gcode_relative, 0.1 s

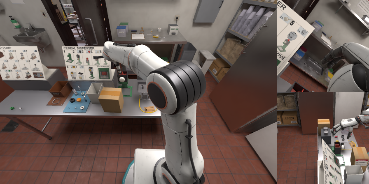R 735 327 342, 34 -4 -94, 94 3 34, 127, tips 21 -8 177, 34 141 178, 9 141 178, -14 57 94, -30 55 85. Base. Camera 21 160 778, 68 2 -73, 3 -100 0

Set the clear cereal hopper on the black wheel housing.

G91 G1 X0.1 Y-0.2 Z-0.6 A0.0 B0.0 C0.0 S127.1
